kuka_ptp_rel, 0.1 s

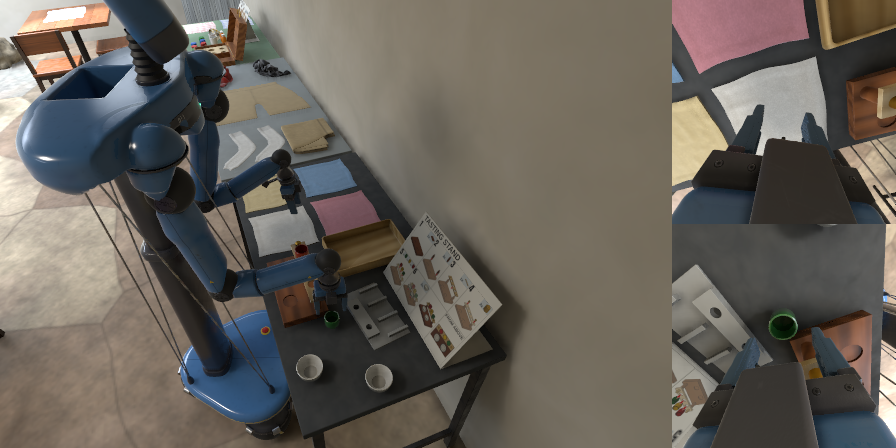R joints -4 1 107 0 -108 87, 436 -188 923, -1 0 -100, -99 -13 1, 76. L joints 22 -23 136 5 -106 -29, 294 282 962, 14 -4 -99, -14 -99 2, 55. Torso joints 781. Base. Camera 481 -965 2015, -1 73 -68, 100 -1 -3

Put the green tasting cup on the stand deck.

R: PTP_REL {A1 -0.01, A2 -0.14, A3 -1.22, A4 0.00, A5 1.35, A6 0.01}
